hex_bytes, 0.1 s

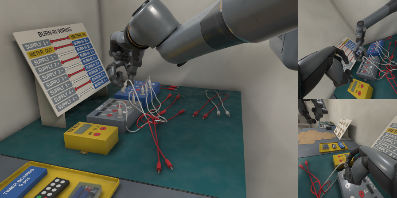R -87 275 849, 18 86 -48, -84 -13 -53, 0, tips 16 35 107, 25 57 109, 6 45 64, -13 42 57. L -60 164 687, -20 90 40, 42 45 -79, 7, tips 17 -30 108, 25 -63 109, 6 -44 75, -13 -40 66. Base. Camera 424, 0 35 94, 100 0 0

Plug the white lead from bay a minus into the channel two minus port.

7CB7EA7EC81687E8BDFE880C8068028008008008008008007FD8177ED800800800800800800EC0800800800800800800800800800800800800800800800
